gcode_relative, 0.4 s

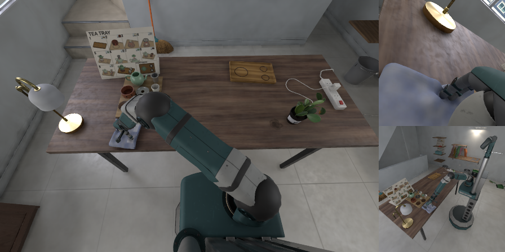R 436 543 25, -1 -2 -100, 59 81 -3, 94, tips 17 -9 122, 20 95 126, 4 106 125. Base. Head 0 60. Camera 6 172 848, 50 0 -87, 0 -100 0

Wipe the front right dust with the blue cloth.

G91 G1 X-3.6 Y41.3 Z0.0 A-0.2 B0.2 C1.8 S94.2
M100 (index) 1.1 -0.1 0.4
